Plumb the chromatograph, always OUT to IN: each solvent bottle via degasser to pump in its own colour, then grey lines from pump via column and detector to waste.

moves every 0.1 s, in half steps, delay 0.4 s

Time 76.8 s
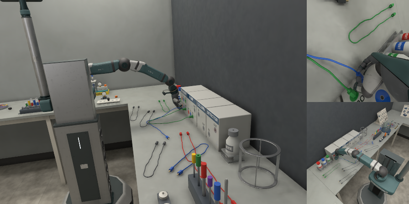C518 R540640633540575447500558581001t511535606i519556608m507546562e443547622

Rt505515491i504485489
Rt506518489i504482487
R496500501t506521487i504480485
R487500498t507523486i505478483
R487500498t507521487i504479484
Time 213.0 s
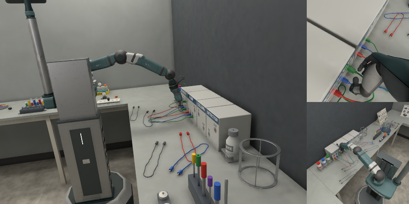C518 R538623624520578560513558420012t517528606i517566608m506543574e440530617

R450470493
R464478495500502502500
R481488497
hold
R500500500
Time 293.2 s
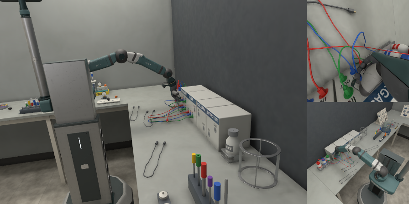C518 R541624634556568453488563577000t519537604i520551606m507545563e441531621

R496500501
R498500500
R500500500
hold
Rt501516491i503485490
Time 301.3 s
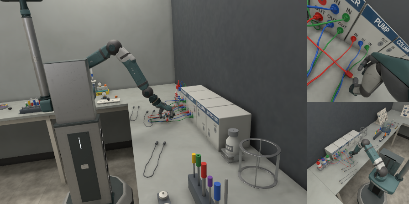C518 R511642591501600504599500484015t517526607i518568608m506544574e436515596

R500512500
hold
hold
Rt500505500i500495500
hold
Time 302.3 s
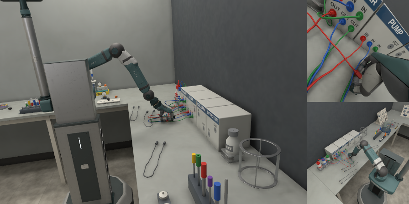C518 R511648594500600500600500491009t517530607i518564608m506544574e438519597

Rt500502500i500499500
Rt500502498i500497498m500500499
Ri500496498m500500497
hold
Rt500502499m500500497
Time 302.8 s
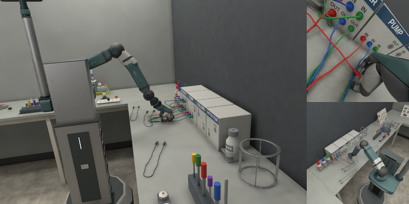C518 R511648594500600500600500491004t518532607i519558609m506544574e438519597

Ri501496498m500500497
hold
hold
R500500500496494499500
R500502500490486500500
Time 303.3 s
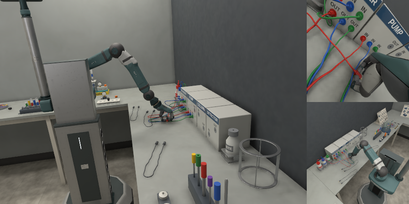C518 R511648594500600500600500491003t518533606i518558609m506544570e438519597

R500502502484478501500
R500502502482474499500
R500500502479472498500
R500500502477470498500
R500500502477470496500
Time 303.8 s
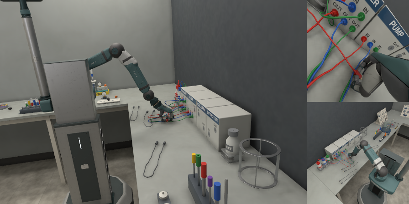C518 R511648594500600495600500498003t518533606i519558609m506544569e438519597

R498502502479472496500
R498502502478472494500
R498500502478472492500
R498500500478474490500
R498500500478474490500
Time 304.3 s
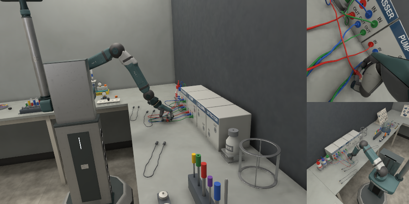C518 R512648594506597477597500524003t518533606i519558609m506544569e438519598

R498502500475474488500
R500502500475476486500
R498502500477478486500
R498502502479480486500
R498502502484484489500
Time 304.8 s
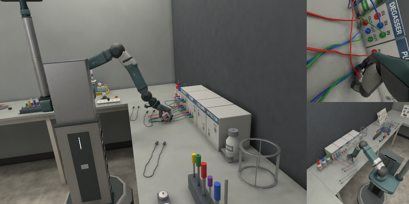C518 R512647593521590461589500546002t518533606i518558609m506544569e438520600

R498504500488490492500
R498504500493494495500
hold
hold
R500500500
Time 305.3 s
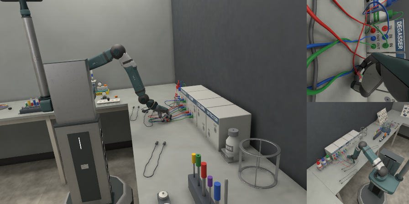C518 R513647593538578450579500561003t518533606i518558609m506544569e439522601

Rt500504498i501494497
Rt501512494i502487492
Rt502520488i504480486m500500498
Rt503523485i503477482m500500497
Ri501477483
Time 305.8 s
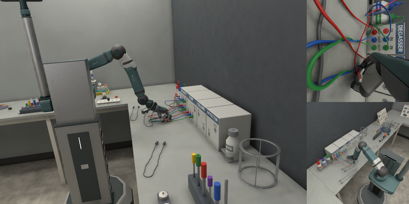C518 R513647593540576449578500562003t518534606i518558609m506544569e439522601

Rt505522486m500500497
hold
Rm500501498
R500498500
R501482504
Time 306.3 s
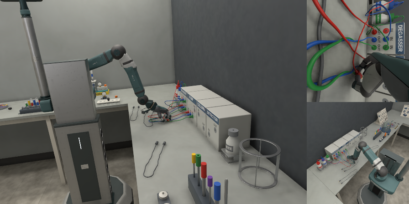C518 R513647593540577449578500562000t516536605i519557608m506544566e439522601

R502462510500498500500
R502450522496494503500
R502450530493488507500
R499460539488482512500
R497472547485476517500
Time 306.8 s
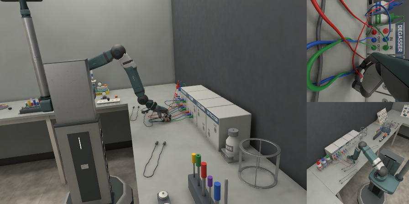C518 R513645594540576450578500562000t516536605i519557608m506545563e438519601

R496480552483474517500
R496482554481472520500
R498482555481472520500
R503482557483470517500
R508484555483470517500
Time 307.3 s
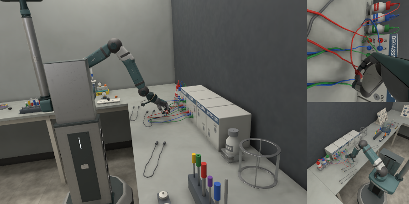C518 R513635603540576448567513573000t516536605i519557608m506545563e433510607

R513484557483470517500
R519484559483470517500
R525486558485470517500
R534486559485470517500
R538486562485470517500
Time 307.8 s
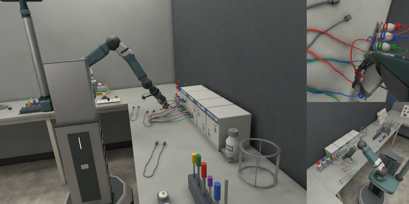C518 R513630617542574447542535583000t516536605i519557608m506545563e431507614

R542486561485468517500
R542488561487468517500
R547490552488474512500
R551492541492482510500
R550494525495490505500
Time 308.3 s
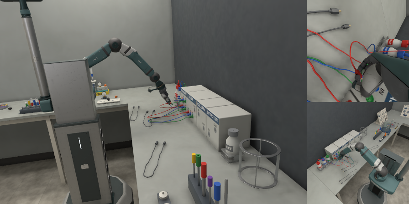C518 R521626632545573449512552585000t516536605i519557608m506545563e434514621

R546498516
R530498507500498498500
hold
hold
R500500500
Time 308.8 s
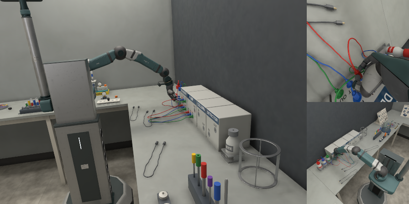C518 R534624643547573451492559580000t516536605i519557608m506545563e439529625

hold
hold
R509498502499498504500
R515498503498498509500
R517500503
R514500501
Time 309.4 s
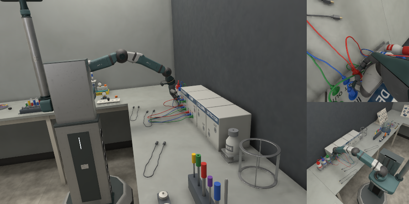C518 R537624643548573451492559580000t516536605i519557608m506545563e440530625

R513498502500500500500
R511500502
hold
hold
R502498500
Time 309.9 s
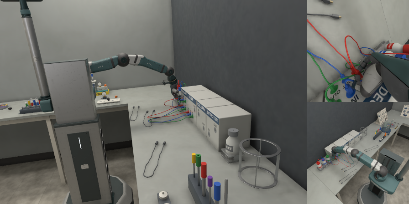C518 R540624644546574451489560579000t516536605i519557608m506545563e442539626

hold
hold
R506498501
R511498502
R514498501
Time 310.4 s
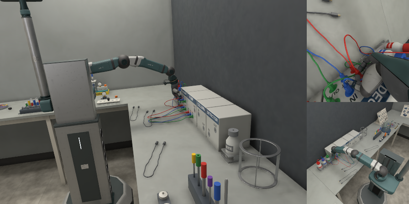C518 R541624644546574450489560579000t516536605i519557608m506545563e442540626

R514498501
hold
hold
hold
R504498501500500500500t504521487i505478484
R502500502t502512495i502488492m500499504
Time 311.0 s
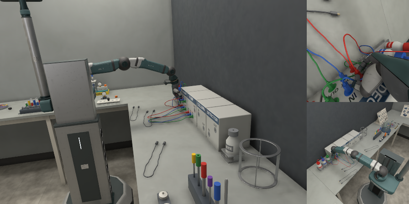C518 R542624644545574450489560579000t517536605i519557608m506545563e442544626

Rt501500500i500501498m500498508
R500500500t500494503i499507500m500500507
R490502500500498498500t500493503i498507500m500500508
R477502498499494496500t500493503i498505500m500501507
R473500499499492494500t500495500i498502500m500500504
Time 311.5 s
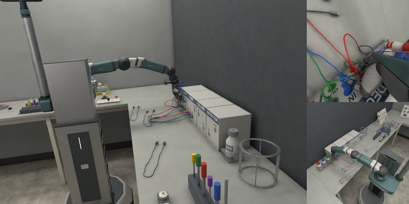C518 R542624645546574451489560579000t518535605i521558608m506543567e442544626

R477498498500494492500i499500500m500501500
R486500501i500499500m500500499
R494500501500498498500m500500499
Rt500501500
Rt500505500i500495500
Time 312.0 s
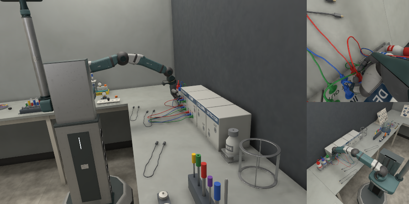C518 R538624644551572453488561579012t517528607i517565608m506544575e440532626

hold
Rt500504500i501495500
Rt500503500i501495500
Ri501495500
Rt500502500i500495500
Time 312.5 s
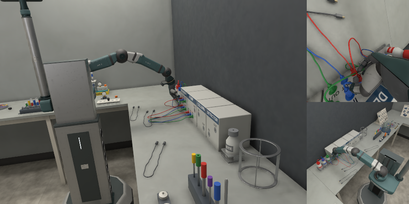C518 R537624644552571453488561578007t517531607i518561608m506544574e439531626

Rt500503500i500495500
Rt500503499i500495499
Rt500504500i501495499
Rt501502498i501496498
Rt501509495i502490494m500500497
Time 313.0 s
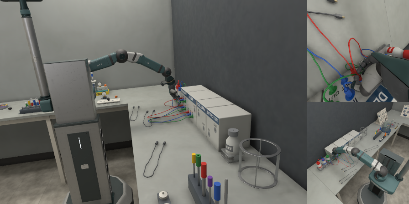C518 R537624645552571453488561578000t517535607i519555609m506543574e439531626

Rt502516490i503485489
Rt502517489i503484488m500500497
Rt502515491i503486490m500500497
Rt501511494i502489493m500500497
Rt500506497i501493496m500500497
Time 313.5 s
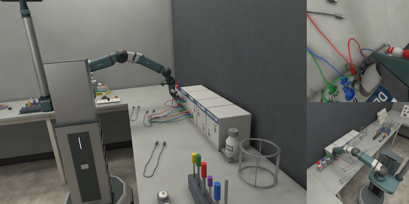C518 R537624645552571453488561578000t518537606i520551608m506544572e439531626

Rt500504499i501496498m500500497
Rt500503499
R503496504
R503494506t500505498i501495497m500500501
R507496505i501494497
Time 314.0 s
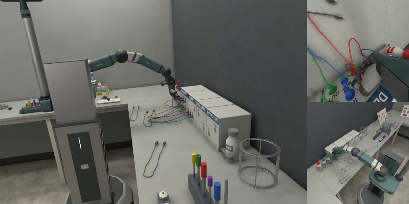C518 R537624645552571453488561578000t518537606i519551608m506544568e439530626

R513498502t500506497i500494496
R516498501i500493496
R518498501t500507497
R523498502t500508497i502492495
R525498501
